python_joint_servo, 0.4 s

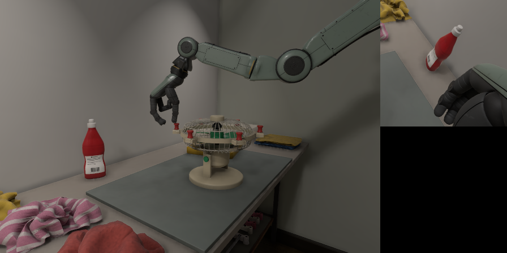R joints -1 45 63 1 -82 -2, 808 36 226, -19 -2 -98, 98 5 -19, 27, tips 20 32 149, 31 79 150, 8 79 150, -13 48 80. Torso joints 711. Base. Camera 482 812 347, 29 -94 -17, -96 -29 0
arm.servo_j([-0.021, 0.787, 1.097, 0.009, -1.426, -0.036])
arm.gripper.move(0.027)
arm.move_thumb(0.020, 0.032, 0.149)
arm.move_index(0.031, 0.079, 0.150)
arm.move_middle(0.008, 0.079, 0.150)
arm.move_ring(-0.013, 0.048, 0.080)
torso.move(0.711)
base.move(0.000, 0.000, 0.000)

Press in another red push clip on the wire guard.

arm.servo_j([0.041, 0.758, 1.191, 0.027, -1.471, -0.009])
arm.move_thumb(0.019, 0.033, 0.149)
arm.move_index(0.031, 0.078, 0.150)
arm.move_middle(0.009, 0.079, 0.150)
arm.move_ring(-0.014, 0.049, 0.080)
